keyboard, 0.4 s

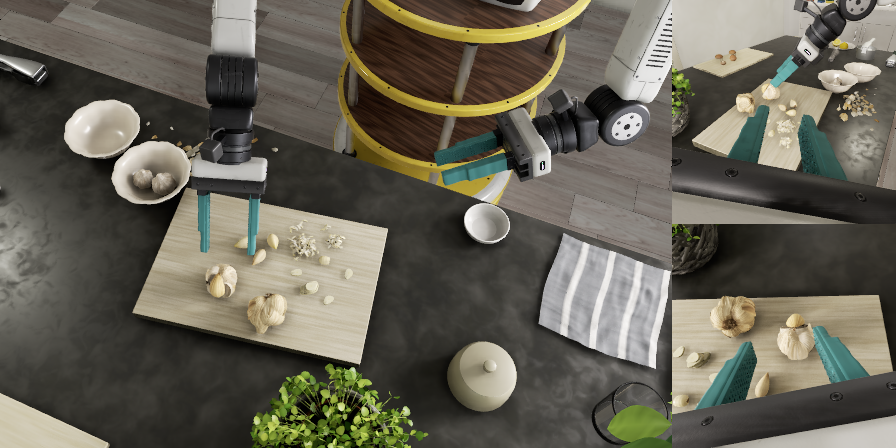R -157 840 453, -7 76 -65, -100 -7 2, 63. L 188 734 538, -94 27 -19, -14 21 97, 34. Camera 951, 2 86 51, 100 -2 0

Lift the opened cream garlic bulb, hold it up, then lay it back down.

R> a8 f26 s5 i6 e9 j1
